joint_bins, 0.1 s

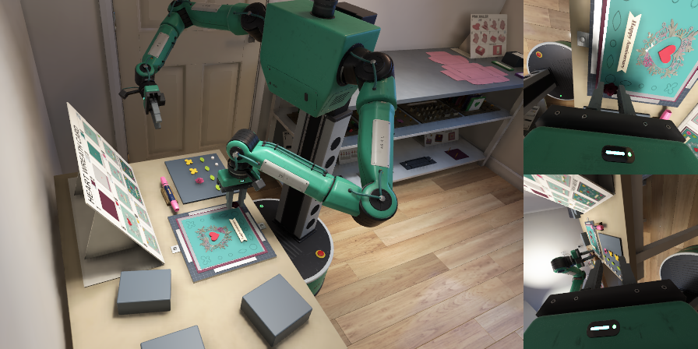R joints 35 79 -63 112 -36 34 1, 487 -281 945, 29 85 -44, -15 -41 -90, 31. L joints 50 38 -63 113 61 -101 136, 503 158 902, 0 -1 -100, 95 -32 0, 26. Torso joints 692. Base. Camera 1091 727 1666, -61 -50 -62, -71 69 14

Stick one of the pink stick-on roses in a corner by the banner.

128 128 128 128 128 128 128 72 128 129 128 128 128 128 128 47 128 128 128 128
